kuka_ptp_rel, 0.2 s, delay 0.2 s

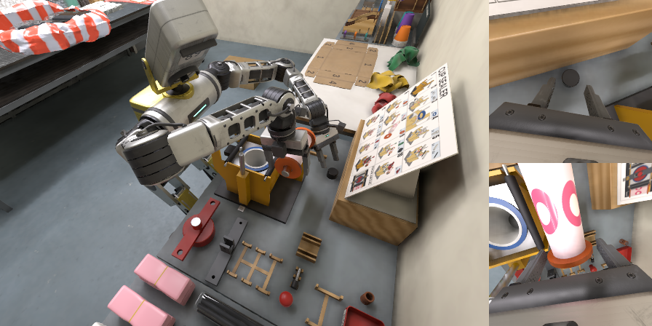R joints 126 24 -107 97 111 -81 -22, 453 -66 239, 21 1 -98, 98 0 21, 94. L joints 76 53 -84 102 67 -54 24, 548 182 60, 51 -30 -81, -50 -87 1, 56. Torso joints 258. Base. Camera 565 -502 749, -34 58 -74, 89 46 -5

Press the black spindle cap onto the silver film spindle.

R: PTP_REL {A1 -0.26, A2 6.14, A3 -0.76, A4 4.33, A5 -2.06, A6 -0.08, A7 -1.51}
L: PTP_REL {A1 -1.39, A2 -1.99, A3 -0.37, A4 -2.79, A5 -1.05, A6 1.54, A7 -0.36}
